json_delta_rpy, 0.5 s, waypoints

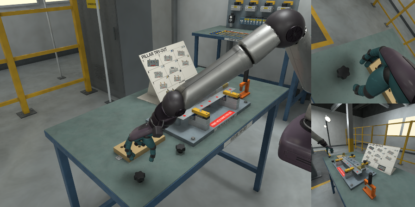R 459 502 62, 0 -1 -100, 87 50 0, 52, tips 15 13 124, 24 80 125, 6 81 125, -10 40 66, -22 39 59. Base. Camera -56 916 591, 65 -62 -45, -70 -71 -4

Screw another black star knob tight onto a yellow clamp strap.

{"arm": {"position": {"x": -14.2, "y": 25.7, "z": -8.9}, "rotation": {"roll": 0.3, "pitch": 0.3, "yaw": 5.3}, "grip": 0.55, "thumb": {"thumb_x": 0.1, "thumb_y": -0.3, "thumb_z": 0.0}, "index": {"index_x": 0.0, "index_y": 0.2, "index_z": 0.0}, "middle": {"middle_x": 0.0, "middle_y": 0.1, "middle_z": 0.0}, "ring": {"ring_x": 0.0, "ring_y": 0.1, "ring_z": 0.1}, "little": {"little_x": 0.2, "little_y": 0.0, "little_z": 0.0}}, "base": {"forward": -0.1, "left": -0.1, "turn_left": 0.0}}
